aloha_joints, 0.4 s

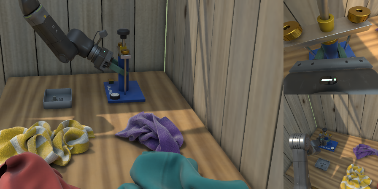R joints -19 51 94 -125 34 147, 723 165 91, 84 -19 -50, -21 -98 0, 40. Torso joints 411. Base. Camera 550 -1298 575, 15 92 -37, 99 -16 2
[-0.338, 0.897, 1.634, -2.177, 0.585, 2.567, 0.36, 0.411, 0.000, 0.000, 0.000]

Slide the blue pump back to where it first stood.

[-0.344, 0.890, 1.610, -2.132, 0.574, 2.520, 0.27, 0.412, 0.000, 0.000, 0.000]
